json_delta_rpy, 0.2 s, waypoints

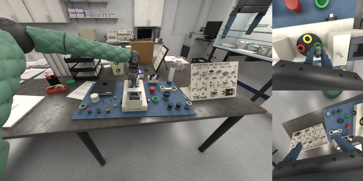R 678 -528 1377, 0 0 -100, 0 100 0, 110. L 725 -3 1030, 0 0 -100, -95 33 0, 23. Base. Head -1 36. Camera 150 -6 1416, 80 -2 -60, -3 -100 0

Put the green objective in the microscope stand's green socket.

{"right": {"position": {"x": 0.0, "y": 0.1, "z": 0.0}, "rotation": {"roll": -0.1, "pitch": -0.1, "yaw": 0.0}}, "left": {"position": {"x": -0.8, "y": 0.0, "z": -3.7}, "grip": 0.00}, "base": {"forward": 0.1, "left": 0.2, "turn_left": 0.0}}
